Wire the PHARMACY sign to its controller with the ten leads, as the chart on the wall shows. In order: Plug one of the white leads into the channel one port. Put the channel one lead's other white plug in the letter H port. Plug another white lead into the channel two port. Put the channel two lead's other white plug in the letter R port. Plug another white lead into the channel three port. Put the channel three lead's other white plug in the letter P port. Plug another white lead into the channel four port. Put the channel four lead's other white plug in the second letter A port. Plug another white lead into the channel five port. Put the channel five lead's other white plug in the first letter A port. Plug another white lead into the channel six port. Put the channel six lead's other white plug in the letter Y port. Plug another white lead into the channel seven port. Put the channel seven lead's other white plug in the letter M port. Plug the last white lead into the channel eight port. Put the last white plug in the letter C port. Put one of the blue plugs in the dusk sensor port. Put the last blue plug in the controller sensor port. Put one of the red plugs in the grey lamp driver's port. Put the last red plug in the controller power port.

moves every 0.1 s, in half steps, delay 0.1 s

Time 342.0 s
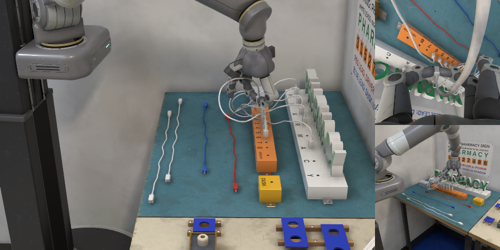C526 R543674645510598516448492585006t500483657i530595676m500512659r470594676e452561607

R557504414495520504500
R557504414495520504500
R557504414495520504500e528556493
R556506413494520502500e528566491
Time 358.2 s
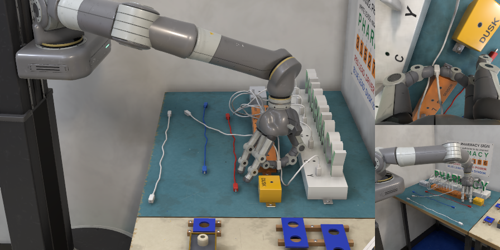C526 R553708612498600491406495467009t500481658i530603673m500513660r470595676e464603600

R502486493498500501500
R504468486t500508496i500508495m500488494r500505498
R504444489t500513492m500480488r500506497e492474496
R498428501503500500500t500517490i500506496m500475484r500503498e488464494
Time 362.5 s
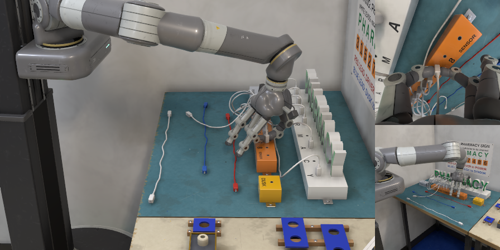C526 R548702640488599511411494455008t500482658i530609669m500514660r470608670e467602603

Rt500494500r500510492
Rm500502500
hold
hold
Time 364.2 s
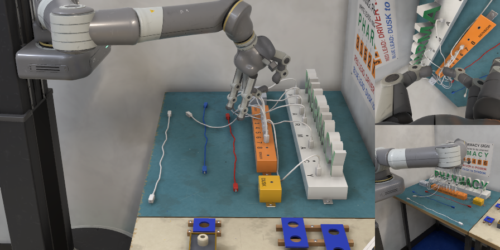C526 R551661643542584534421552469022t500477658i530625657m500521660r470625657e429598582

R437522578485496520500e530434522
R432524579485496522500e537434527
R433522576485496522500e547432537
R433522576482496522500e555436543
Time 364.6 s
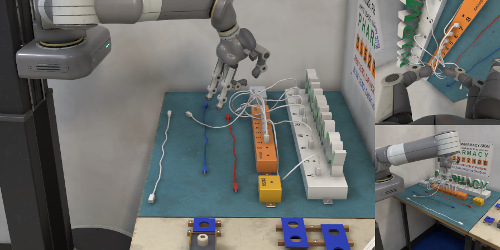C526 R536663661534590527417542464022t500477658i530625657m500521660r470625657e433584586

R434520578482496522500e560440550
R433522576485498522500e564442559
R435524576485498522500e568452564
R437530575485496520500e570466567
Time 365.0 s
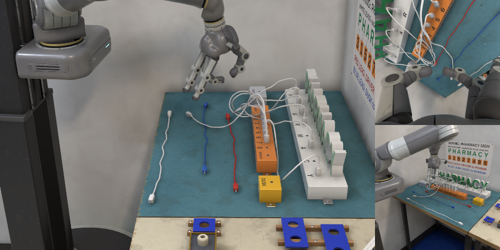C526 R521668678518597515412523458022t500477658i530625657m500521660r470625657e446570597

R437540572486496518500e570478567
R438546570488498517500e571492564
R442552569490498513500e571506564
R445560566491498512500e569514565
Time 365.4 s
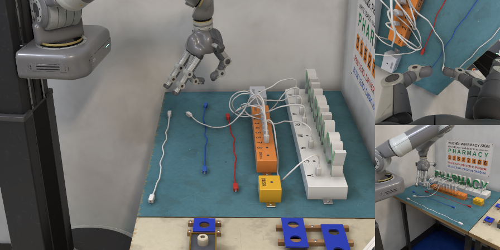C526 R506677693505600505411506455022t500477658i530625657m500521660r470625657e462565612

R447564559493498511500e566524565
R454564554493498508500e563532560
R467568539497498505500e553542548
R481572520498498504500e541550529
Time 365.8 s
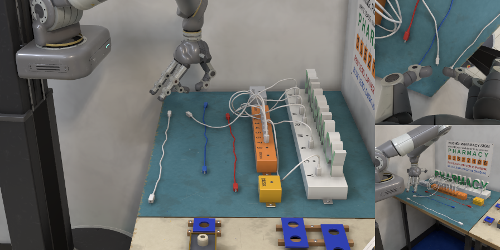C526 R495691707497600498411497454022t500477658i530625657m500521660r470625657e477570627

R492564506e528548516
R498550501e518538506
R500526500e507522499
hold
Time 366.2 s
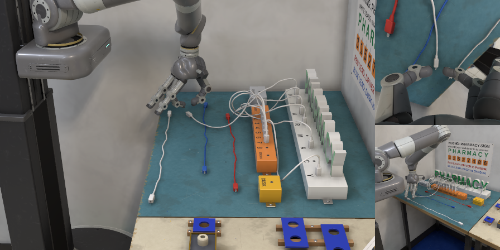C526 R492704710495600497412494453022t500477658i530625657m500521660r470625657e484580631

hold
R500500500
R500504500
R500516500500502500500
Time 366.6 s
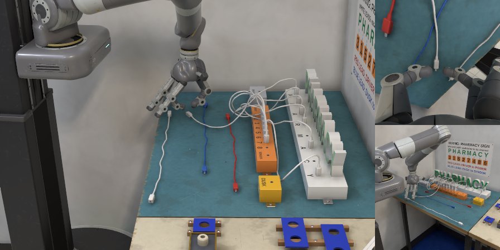C526 R492706710495600497412495453022t500477658i530625657m500521660r470625657e484581631

R500530500
R500534500500502500500
R499530498
R500516500
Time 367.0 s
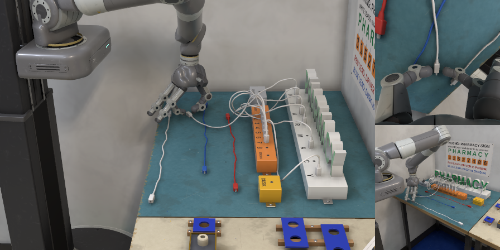C526 R492712710495600497411494454022t500477658i530625657m500521660r470625657e486585632

Re501510494
R499504498
Rt500499502
Rt500502502m500496500
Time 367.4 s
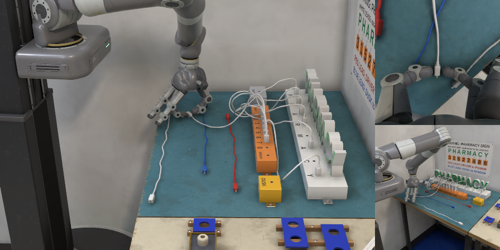C526 R493714710496600498411495454021t500478657i530625657m500521660r470625657e486586632

Rt500503501m500495500
Rt500503501m500495500
Rt500503501m500495500
Rt500503501m500495500
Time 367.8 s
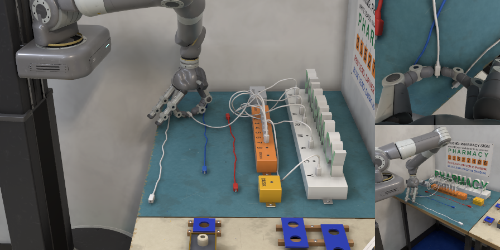C526 R493713710496600498411495454015t500479657i530625657m500518660r470625657e486586632

Rt500503501m500495500
Rt500499500m500499499
Rt500500499i500497503m500496497r500498502
R499502498t500501499i500493506m500495496r500493506
R499486498i500493506m500495497r500491508
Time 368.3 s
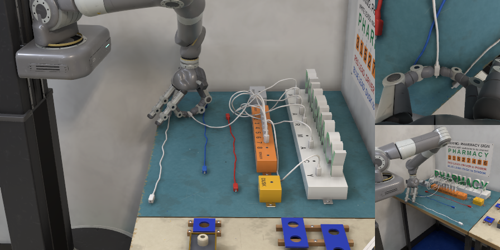C526 R492714710496600498411495454010t500481657i530624657m500514660r470624657e486586632

R502466499t500503500i500492506m500495498r500491507
R512440499500502500500i500492506r500492506e482456494
R522422498500506500500i500492506r500493505e476446489
R527412499500508500500t500503499i500492505m500495498e471440490
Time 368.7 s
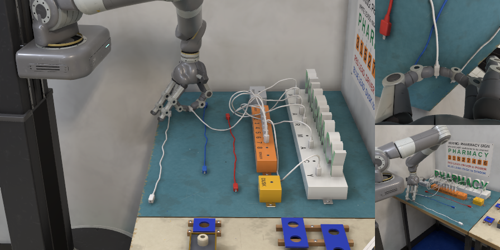C526 R493708710495600498411495455009t500481657i530616664m500513659r470613666e484580631

R531408501500510500500i500492505e469440494
R538410500498512501500e472446497
R550418499500518503500t500503499i500493504m500494498r500502499
R574444497501532502500
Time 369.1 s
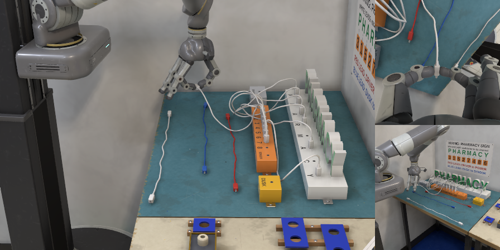C526 R501686709496600498408495462009t500481657i530605671m500513660r470606671e477568629

R597472497500546500500e507492522
R607486497498554501500i500497501e519506528
R610492497500554500500e523510533
R609494496500554500500i500497501e526514536
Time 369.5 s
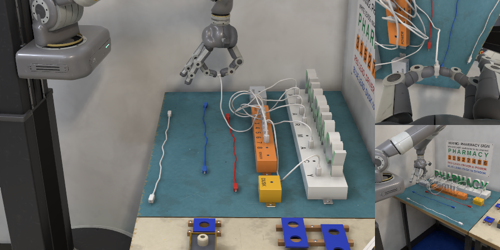C526 R520678709494600500400494493009t500481657i530600674m500513660r470608670e478564634

R607494497499554498500i500496502e528518539
R603504498499550498500
R591520499500542497500
R566542496500524497500
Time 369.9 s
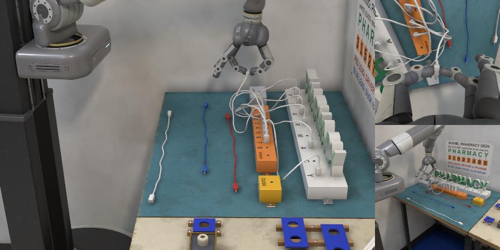C526 R544677708494600502406493534009t500481657i530596676m500513660r470608670e484569642

R540562496500508497500
R527572499
R523572500e520554510
R518564501500500497500e515548506
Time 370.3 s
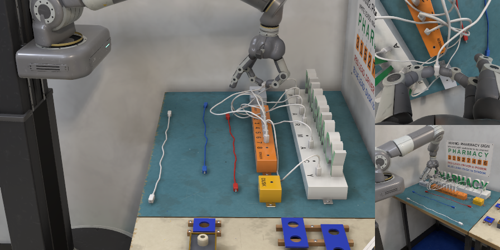C526 R555689708494600503411494545009t500481657i530595677m500513660r470608670e490579648

R514552499e512536509
R507530499e507520505
Re502508499
hold
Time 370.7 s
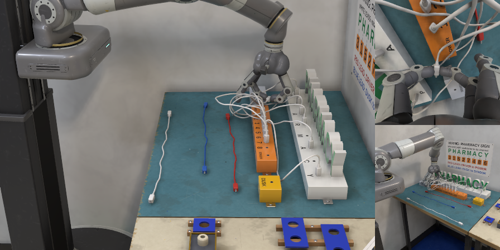C526 R558701708495600503411494545009t500481657i530595677m500513660r470608670e493588650

R499498498
hold
hold
hold
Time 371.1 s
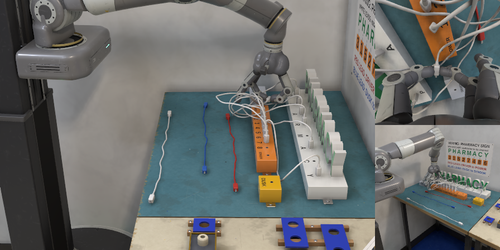C526 R558701708495600503411495545009t500481657i530595677m500513660r470608670e493588649

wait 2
R500512500
R500522500
R501524502502500499500
R502518503505500496500
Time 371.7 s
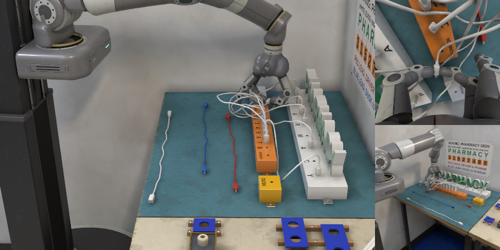C526 R558703708495600503411494545009t500481657i530595677m500513660r470608670e494590650

R500518500512500493500
R498518497518500491500
R497516492524500489500
R497512492526500487500
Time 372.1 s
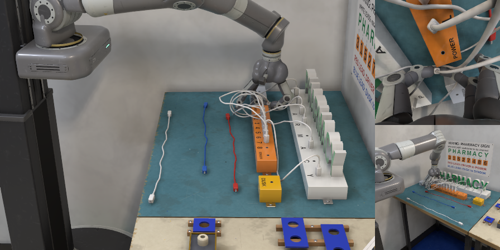C526 R559707708500599511410495544009t500481657i530595677m500513660r470608670e492592644

R497506492526500487500
R498500494523500490500
R496500495513500494500
R498500497t500504499m500493497
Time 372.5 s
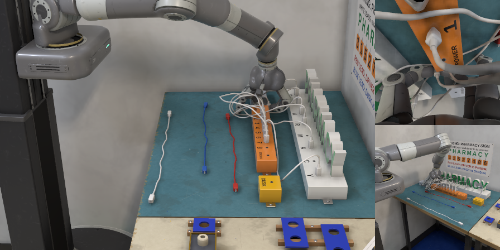C526 R558708708508596528410495543009t500481657i530595677m500513660r470608670e487595631

hold
hold
hold
hold
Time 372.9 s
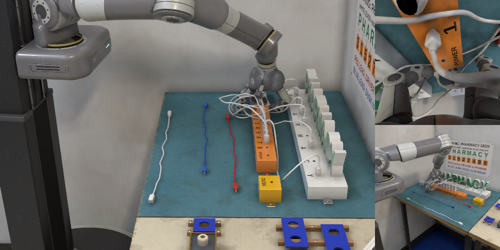C526 R558708708509595530410495543008t500481658i530595677m500513661r470608670e487596630

R504486505
R506466511t500508496i500505497m500487492r500502498e498486501
R506440511t500514492i500506497m500478486r500503498e493470498
R502422506t500517490i500503498m500473481r500500499e489458496
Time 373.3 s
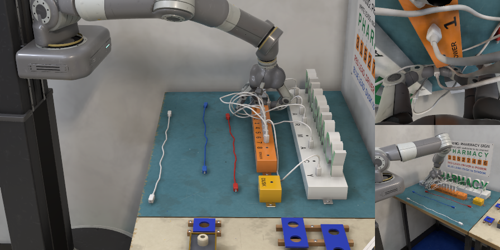C526 R559705709509595530410495543008t500482658i530595676m500513661r470608670e487594630

R501414502i500499500r500496502
R496414495500502500500t500517490i500497501m500474482
R476432470498514504500i500497501r500493504
R455450443496524508500i500498501r500493504
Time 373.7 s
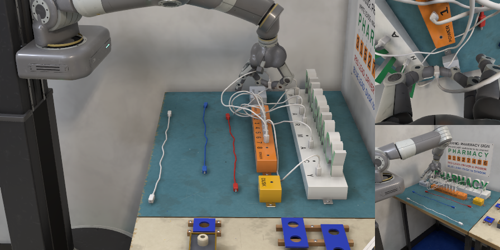C526 R559689709510595530410495544006t500482657i530598675m500512660r470607670e483583629

R445466424496530508500e445434459
R440474417496532508500i500499501r500495502e441438460
R440478417495532509500e438438467
R444478417495534509500r500497501e440440476
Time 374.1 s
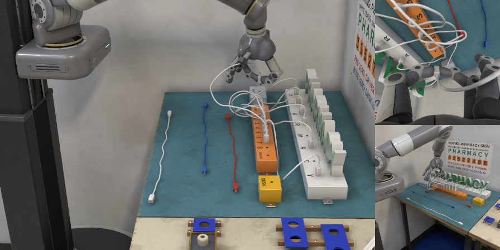C526 R548678694511596525422493563006t500482657i530595676m500512660r470599675e471568621

R473482414493538511500r500497501e456456486
R510490413493538511500
R552500423493536511500
R578504438495532509500
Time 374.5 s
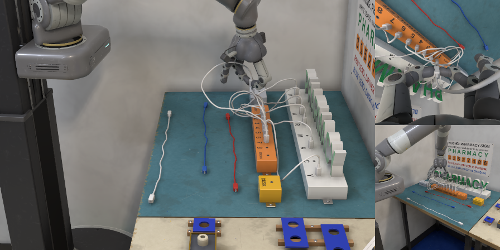C526 R542674675511598517443492582006t500482657i530595676m500512660r470595676e462558617

R589506445493530508500
R589508445492530506500e551544526
R589512445494528505500e551556523
R587520446495524504500e552572518
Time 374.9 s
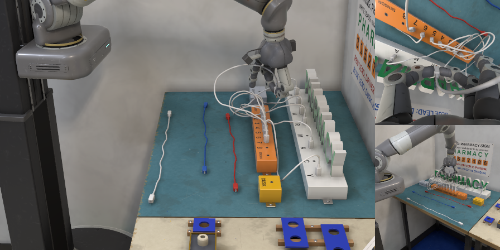C526 R560675661508599511465493594006t500482657i530595676m500512660r470595676e471565622

R581532451495520504500e550582519
R569546458496514501500e545584518
R543558477497508500500e526574507
R515564490e517554502
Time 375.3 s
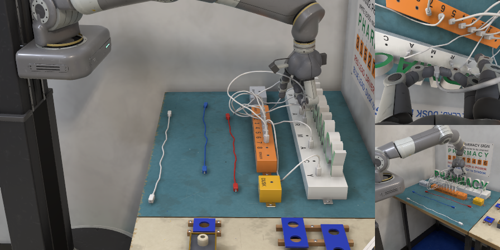C526 R578682650505600507480494598006t500482657i530595676m500512660r470595676e482583626

R503560498e506536498
R501548502
R498528501
R500508500
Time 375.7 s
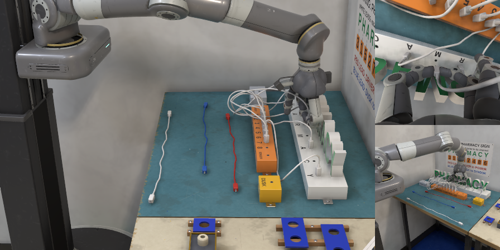C526 R580695649505600507482494598006t500482657i530595676m500512660r470595676e485593627

hold
hold
hold
hold
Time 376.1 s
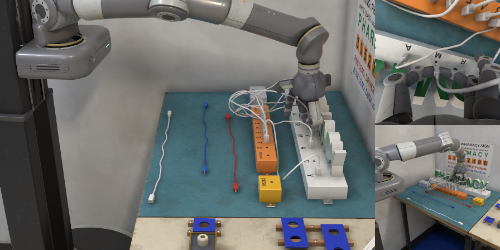C526 R580696649506600507482495598006t500482657i530595676m500512660r470595676e485593627

Ri500513493r500511495
Ri500516491r500516491
Ri500516491r500516491
Ri500515490r500515490
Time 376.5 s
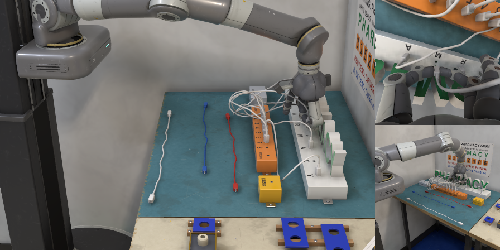C526 R580696649506600507482495598006t500482657i530607670m500512660r470606670e485593627

Ri500514489r500515489
Ri500513489r500513490
Rr500509493
hold
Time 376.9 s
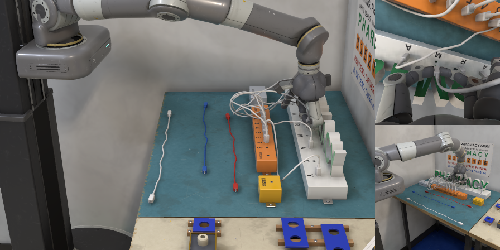C526 R580696649506600507482495598006t500482657i530623658m500512660r470624658e485593627

hold
hold
R499502498
R494508492502498496500
R490514487502498493500
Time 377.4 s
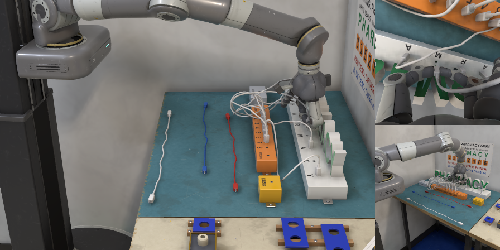C526 R580696649506600507482495598006t500482657i530626656m500512660r470625657e485593627

R495514494501498494500
R502512506
R507508515
R506502518
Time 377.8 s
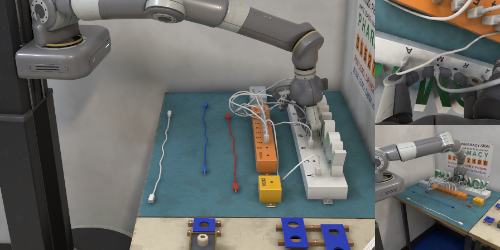C526 R579699648509599507480495598006t500482657i530626655m500512660r470625657e483594624

R504498512
hold
R498500497
R494500489
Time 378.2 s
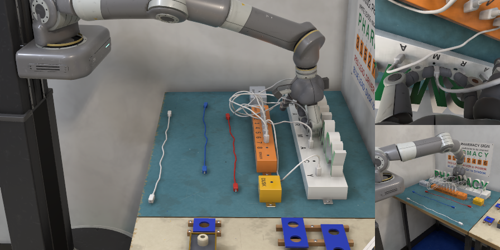C526 R580699650509599507480495598006t500482657i530626655m500512660r470625657e484594626

R496506488
R498512494
R500510500
hold
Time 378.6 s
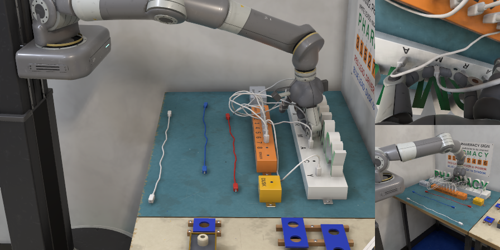C526 R579700649509599507480495598006t500483657i530626655m500512660r470625657e484594624

hold
R500512500
R500520500
R500524500
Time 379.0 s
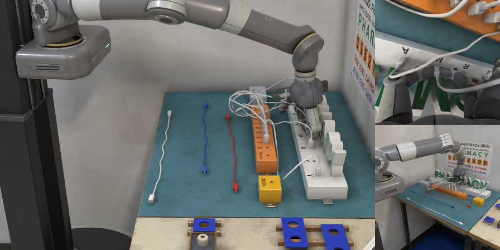C526 R579701649509599507480495598006t500483657i530626655m500512660r470625657e484595624

R500526500
R498524501
R498516501
R498506501
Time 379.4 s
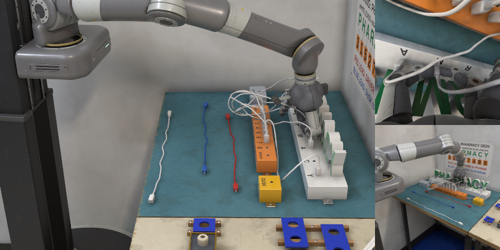C526 R579703649509599507480495598007t500483657i530626655m500513659r470625657e484596625

R498498501
R498496501
hold
hold
